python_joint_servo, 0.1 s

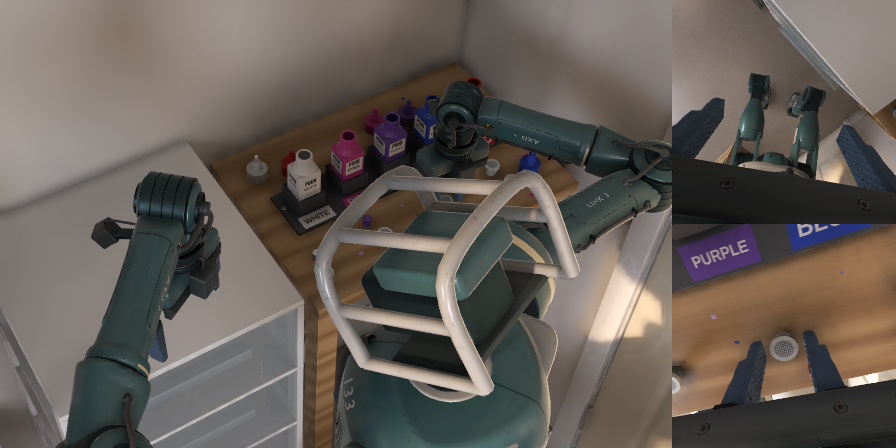R joints 92 122 -88 129 -89 94 -139, 200 -485 26, 0 0 -100, -56 -83 0, 37. L joints 137 24 -97 98 -46 97 -106, 348 58 274, 0 0 -100, 0 -100 0, 110. Torso joints 266. Base. Camera -120 653 1336, 27 -59 -77, -89 -45 3
right.servo_j([1.609, 2.136, -1.542, 2.258, -1.549, 1.636, -2.426])
right.gripper.move(0.037)
left.servo_j([2.393, 0.422, -1.696, 1.706, -0.802, 1.691, -1.858])
left.gripper.move(0.110)
torso.move(0.266)
base.move(0.000, 0.000, 0.000)

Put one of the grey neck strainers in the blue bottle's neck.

right.servo_j([1.606, 2.133, -1.541, 2.262, -1.556, 1.638, -2.419])
right.gripper.move(0.022)
